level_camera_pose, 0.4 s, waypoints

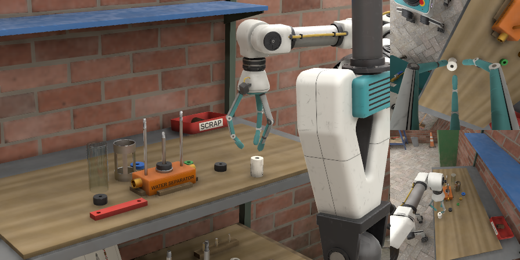R 151 533 1656, 0 100 0, -61 0 79, 45, tips 0 -28 200, 26 14 199, -25 14 199. Base. Camera 637, 0 29 96, 100 1 0
R538633664500600500439500579045t500500500i500500500m500500500 B500500500

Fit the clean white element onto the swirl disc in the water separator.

R541640666500600500439500579045m501500500
